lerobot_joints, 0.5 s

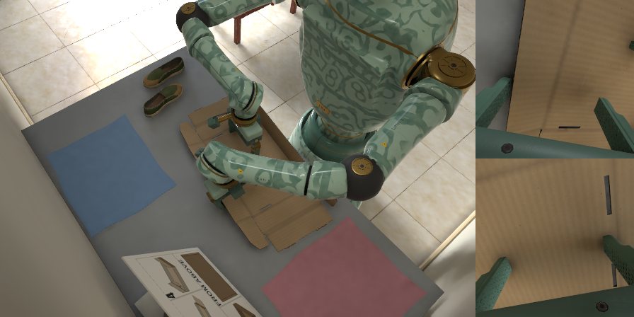R joints 91 21 -92 109 -137 107 -119, 437 -40 15, 0 0 -100, -11 -99 0, 110. L joints 98 15 -95 69 135 -112 -5, 550 84 31, -26 3 -97, -96 8 26, 100. Torso joints 211. Base. Camera 830 430 926, -33 -41 -85, -80 60 2
{"right_j1.pos": 91.2, "right_j2.pos": 21.0, "right_j3.pos": -91.6, "right_j4.pos": 108.8, "right_j5.pos": -137.2, "right_j6.pos": 106.7, "right_j7.pos": -119.4, "right_grip.pos": 100, "left_j1.pos": 98.4, "left_j2.pos": 14.7, "left_j3.pos": -95.2, "left_j4.pos": 68.6, "left_j5.pos": 134.9, "left_j6.pos": -111.9, "left_j7.pos": -4.7, "left_grip.pos": 91, "t1.pos": 210.8, "forward.pos": 0.0, "left.pos": 0.0, "turn_left.pos": 0.0}

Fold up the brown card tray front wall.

{"right_j1.pos": 90.4, "right_j2.pos": 20.6, "right_j3.pos": -92.7, "right_j4.pos": 107.8, "right_j5.pos": -137.4, "right_j6.pos": 106.4, "right_j7.pos": -119.9, "right_grip.pos": 100, "left_j1.pos": 98.4, "left_j2.pos": 15.0, "left_j3.pos": -95.3, "left_j4.pos": 69.6, "left_j5.pos": 134.9, "left_j6.pos": -111.8, "left_j7.pos": -4.2, "left_grip.pos": 91, "t1.pos": 210.0, "forward.pos": 0.2, "left.pos": 0.0, "turn_left.pos": 0.0}
